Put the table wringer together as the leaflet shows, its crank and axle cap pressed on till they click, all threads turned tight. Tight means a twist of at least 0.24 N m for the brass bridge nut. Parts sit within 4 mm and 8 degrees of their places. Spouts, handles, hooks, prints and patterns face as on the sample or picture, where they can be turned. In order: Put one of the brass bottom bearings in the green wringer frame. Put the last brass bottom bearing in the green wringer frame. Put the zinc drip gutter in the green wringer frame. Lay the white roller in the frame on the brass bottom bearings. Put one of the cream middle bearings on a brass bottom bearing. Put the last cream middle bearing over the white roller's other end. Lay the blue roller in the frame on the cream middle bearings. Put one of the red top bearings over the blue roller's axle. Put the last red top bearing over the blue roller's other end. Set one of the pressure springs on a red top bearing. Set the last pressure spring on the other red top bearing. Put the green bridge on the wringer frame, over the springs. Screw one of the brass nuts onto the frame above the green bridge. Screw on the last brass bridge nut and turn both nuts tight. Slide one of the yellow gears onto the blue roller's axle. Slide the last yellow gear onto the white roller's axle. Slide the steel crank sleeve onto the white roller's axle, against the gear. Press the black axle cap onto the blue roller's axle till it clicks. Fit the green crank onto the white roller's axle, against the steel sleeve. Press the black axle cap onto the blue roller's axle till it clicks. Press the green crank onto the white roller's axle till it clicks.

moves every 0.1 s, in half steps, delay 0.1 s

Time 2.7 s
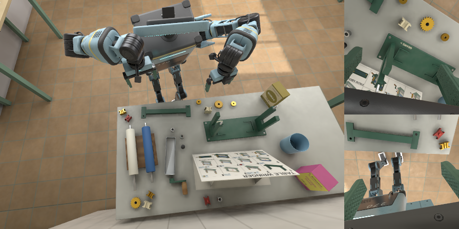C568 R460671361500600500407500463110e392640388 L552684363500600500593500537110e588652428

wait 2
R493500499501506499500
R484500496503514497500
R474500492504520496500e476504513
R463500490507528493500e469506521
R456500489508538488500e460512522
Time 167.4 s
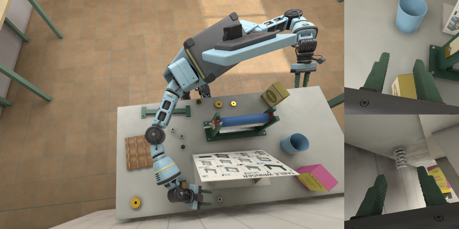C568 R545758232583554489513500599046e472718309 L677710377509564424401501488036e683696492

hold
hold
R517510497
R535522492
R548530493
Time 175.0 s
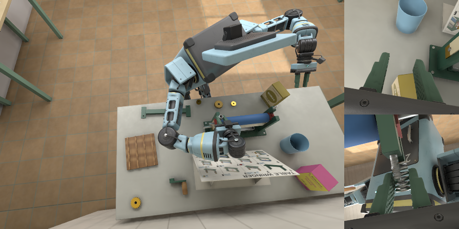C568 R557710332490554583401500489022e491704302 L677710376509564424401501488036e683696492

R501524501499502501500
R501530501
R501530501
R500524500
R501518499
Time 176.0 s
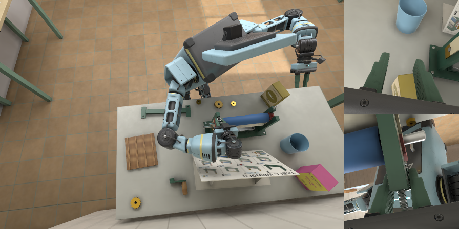C568 R557720332491555583401499489022e490709302 L677710376509564424401501488036e683696492

hold
hold
R500500500500500500511
hold
hold
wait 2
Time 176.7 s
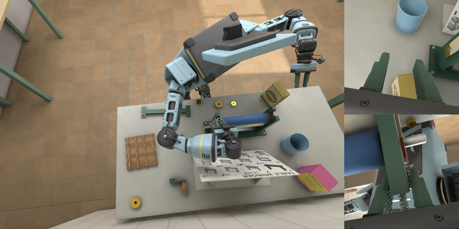C568 R557721332491555583401499489033e489709302 L677710376509564424401501488036e683696492

hold
R500488500
R500466500
R496442504e506470497
R492426512e501462499
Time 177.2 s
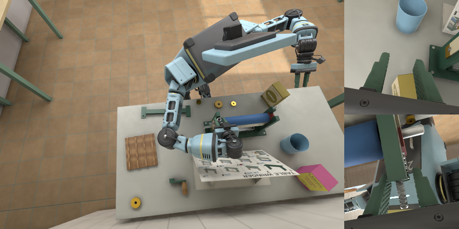C568 R557714332491555583401499489033e490706302 L677710376509564424401501488036e683696492

R480424527e487466502
R463434548e473472505
R455446559e462478508
R458446554
R467452541
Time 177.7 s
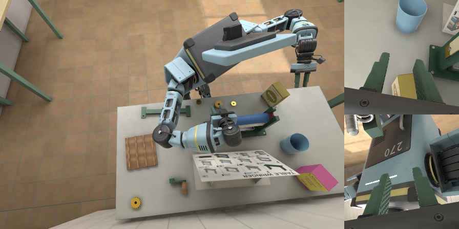C568 R548696344491555583401499490033e484698304 L677710377509564424401501488036e683696492

R480466527
R491480516
hold
hold
R499500499
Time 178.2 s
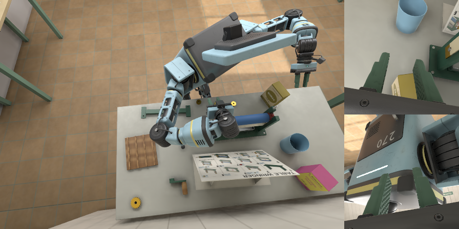C568 R545691348491555583401499490033e482697304 L677710376509564424401501488036e683696492

hold
R500502500 L500502500
Re496494502 Le499492501
R501502499e493488504 L500502500e497484503
Re490482507 L500502500e496476504
Re489478509 Le495472506
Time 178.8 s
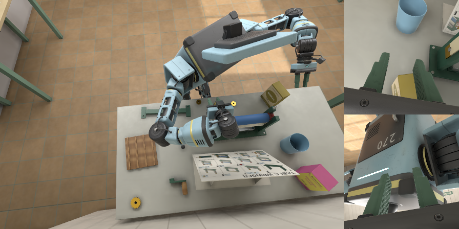C568 R545691348491555583401499490033e481694305 L677710376510564424401501488036e683693493

Re488474510 Le495466506
Re489472512 Le495464506
Re488470513 Le493460504
Re489470514 L499500499e493460504
R501502499e491468516 Le494460503
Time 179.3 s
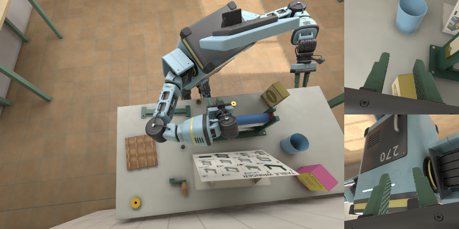C568 R545691348491555583401499489033e478686308 L677710376510564424401501488036e681683494

R501500499e492470514 L499500501e494464503
Re493476513 L500500503e494472503
R501500501 Le496482502
L500496500
R500500500 L500500500
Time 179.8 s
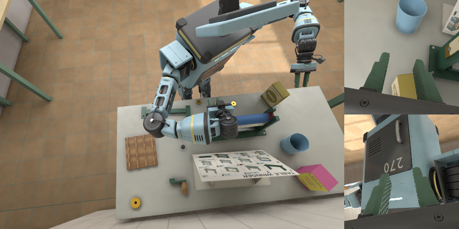C568 R546691348491554583401499489033e477681311 L677710376510564424401501488036e680676495

hold
hold
hold
hold
B499499500
B495495500
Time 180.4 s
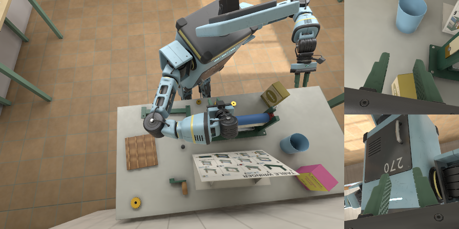C568 R545691348491555583401499489033e477681311 L677710376510564424401501488036e680677495

L497498500 B489490500
B484484500
B479479501
B474475501
B470472500
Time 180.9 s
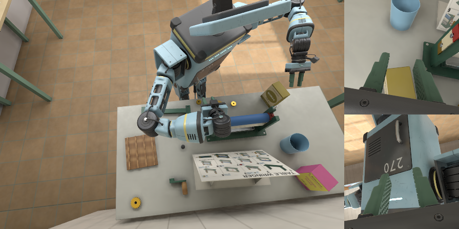C568 R535691350490555583401499489033e464681313 L666710378510564424401501488036e666676497

B467469500
B465467501
B463465501
B462464501
B462463501
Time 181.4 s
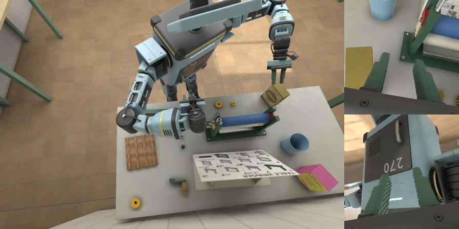C568 R509691355490555583401499489033e438681318 L640710383510564424401501488036e640677503

B463464501
B465466500
B467469500
B470471501
B474475501
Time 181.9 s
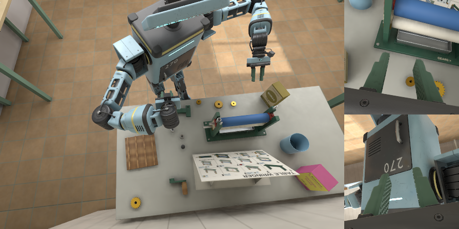C568 R483691359490555583401499489033e412681322 L614710388510564424401501488036e614677507

B478479500
B483484500
B489489500
B494494500
hold
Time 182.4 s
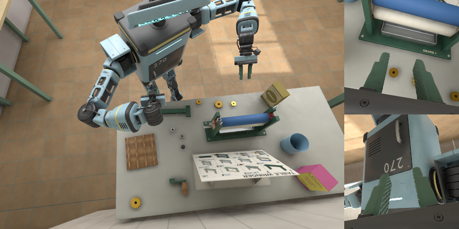C568 R469691362490555583401499489033e401681324 L600710391510564424401501487036e603676509

hold
hold
hold
hold
L468512484503506500509
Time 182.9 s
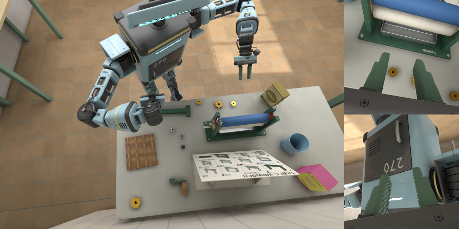C568 R470691361490555583401499489033e401681324 L601710391510564424401501488036e603676509

L438524466504514498500
L419530454507518498500
L411530449507520498500
L405530449506522500500e516486413
L404532450506522500500e511486409
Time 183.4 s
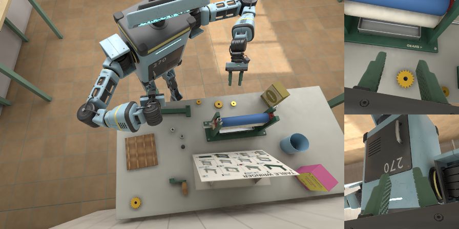C568 R469691361490555583401499489033e401681324 L582717380500568427400503502045e607674491

L404530450506522500500e507494402
L404534450506522500500e501502400
L404536450504522498500e494506395
L405532449503522500500e489506398
L407538453503522500500e483514401
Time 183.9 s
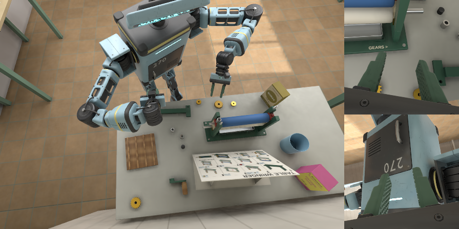C568 R469691361490555583401499489033e401681324 L555726366486572431403503523045e606674463

L407536453503522500500e476516403
L407538453503522500500e469520405
L408542452501524501500e462524409
L409546453501524501500e458526414
L411548452501522501500e452528417
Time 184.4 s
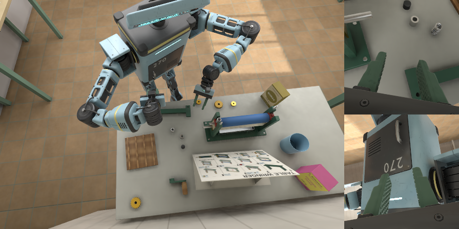C568 R469691361490555583401499489033e401681324 L529737353472573438410502543045e597680437

L412552453501522501500e448532421
L415548453499522501500e444530428
L418552456499520501500e440530432
L427550455499520501500
L448542465499516501500
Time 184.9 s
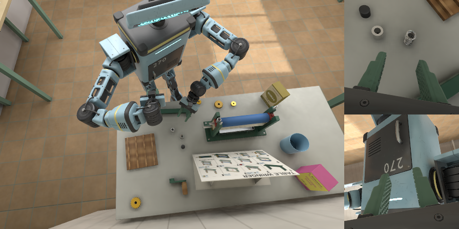C568 R469691361490555583401499489033e401681324 L505751340459573446421501561045e581688418

L468534475500510500500
L485518486
L496506496500502500500
hold
hold
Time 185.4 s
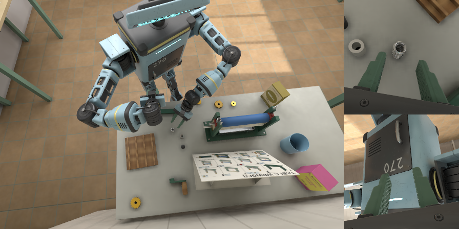C568 R469691361490555583401499489033e401681324 L499757336455573449425501566045e576690414

hold
hold
L501500501
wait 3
L495516485
L488532472
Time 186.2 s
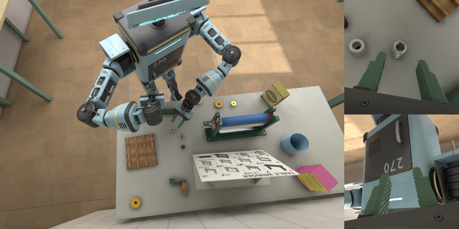C568 R469691362490555583401499489033e401681324 L499758335455573449425501566045e575691414

L481538468
L479534472499500501500
L484526479
L490516488
L497506494
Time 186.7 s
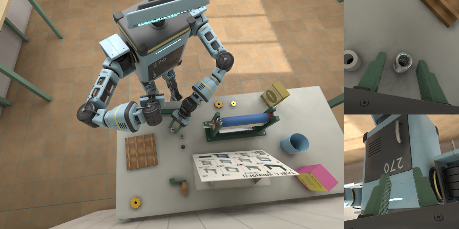C568 R469691361490555583401499489033e401681324 L495766328455573449425501566045e568697410

hold
L500502500500498500497
L500500500
L500500500500500500497
hold
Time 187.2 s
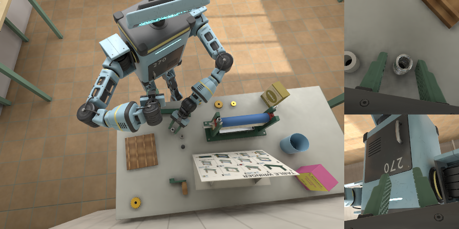C568 R469691361490555583401499489033e401681324 L494767328455573448425500566040e567698410

L500500500500500500497
hold
L500500500500500500497
hold
L500500500500500500497
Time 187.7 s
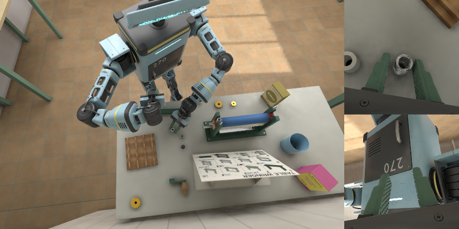C568 R469691361490555583401499489033e401681324 L494767328455573448425500566034e567698410

hold
L500500500500500500497
hold
L500500500500500500497
hold
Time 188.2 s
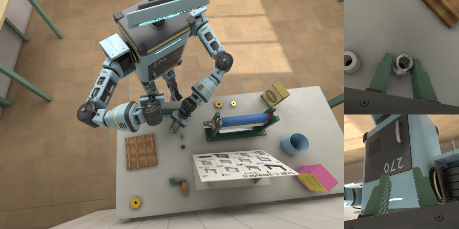C568 R469691361490555583401499489033e401681324 L494767328455573448425500566025e567698410

L500500500500500500497
hold
L500500500500500500497
hold
L500500500500500500497
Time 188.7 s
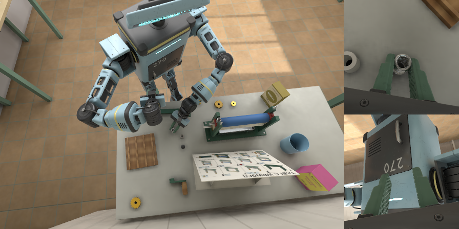C568 R469691361490555583401499489033e401681324 L494767328455573448425500566021e567698410

hold
L500500500500500500497
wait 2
L501476501501498499500e506478497
L507450504501494499500e514462500
L530432518501488499500e537454519
L556428534503480500500e558454538
L573428542503476500500e567454549
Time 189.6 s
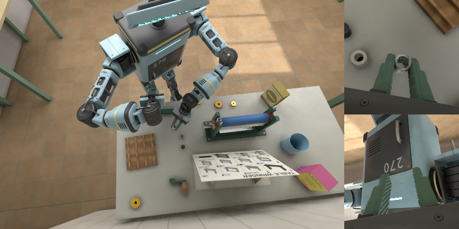C568 R469691361490555583401499489033e401681324 L501753332461574445419500559021e575689413

L578432546503476500500e567458555
L582436541503478500500e563458559
L586438537501478499500e556458563
L590440533501476499500e549460565
L596442530500476500500e544462567
